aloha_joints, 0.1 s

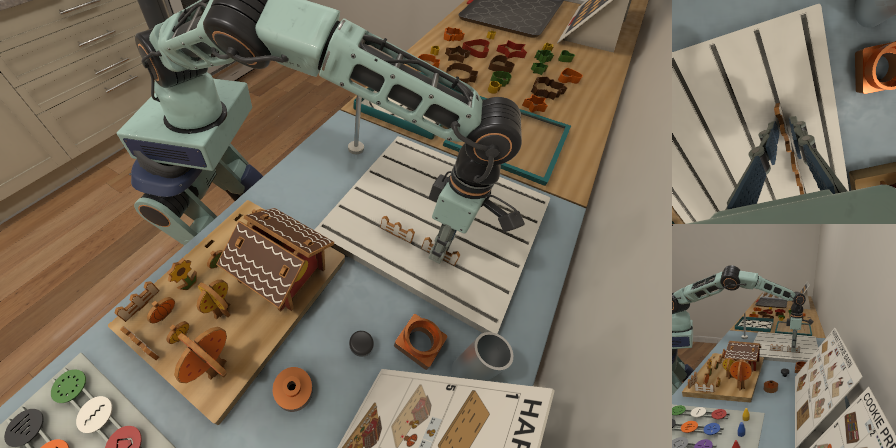R joints 37 60 36 59 -32 70 18, 639 -224 50, 0 1 -100, -38 -92 -1, 21. Torso joints 335. Base. Camera 512 -628 609, -12 60 -79, 98 21 0
[0.647, 1.039, 0.631, 1.027, -0.562, 1.228, 0.306, 0.16, 0.335, 0.000, 0.000, 0.000]

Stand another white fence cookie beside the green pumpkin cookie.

[0.647, 1.039, 0.631, 1.027, -0.562, 1.228, 0.306, 0.05, 0.335, 0.000, 0.000, 0.000]
